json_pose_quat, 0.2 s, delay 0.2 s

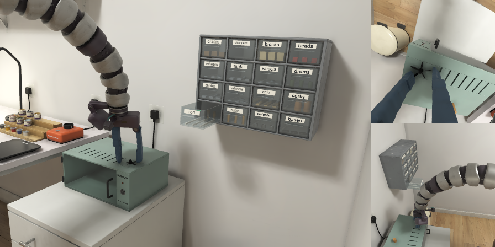R 548 432 165, 6 16 -99, -97 26 -1, 56. Camera 484 -635 585, 26 93 -25, 96 -26 5
{"arm": {"position": [0.548, 0.432, 0.165], "rotation": [0.072, -0.607, 0.790, 0.046], "gripper": 0.056}}

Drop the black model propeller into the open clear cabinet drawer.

{"arm": {"position": [0.548, 0.432, 0.161], "rotation": [0.075, -0.607, 0.790, 0.048], "gripper": 0.035}}
